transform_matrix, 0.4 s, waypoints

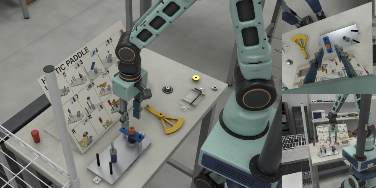R 353 131 143, 0 1 -100, 14 99 1, 46. Base. Camera -88 796 1008, 38 -62 -69, -86 -52 0
matrix: -0.991 0.137 0.001 0.353 0.137 0.991 0.005 0.131 0.000 0.005 -1.000 0.143; gripper: 0.046
base: 0.000 0.000 0.000

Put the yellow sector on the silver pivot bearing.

matrix: -0.977 0.215 0.001 0.335 0.215 0.977 0.004 -0.008 0.000 0.004 -1.000 0.091
